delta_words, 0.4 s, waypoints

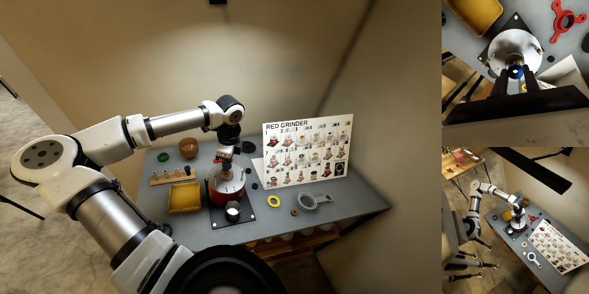R 23 440 371, 0 100 0, 31 0 95, 32. Base. Head 4 44. Camera 634, 0 69 72, 100 0 0

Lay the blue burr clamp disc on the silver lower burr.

R down 7 near 1 close 11 B501500500 E496501
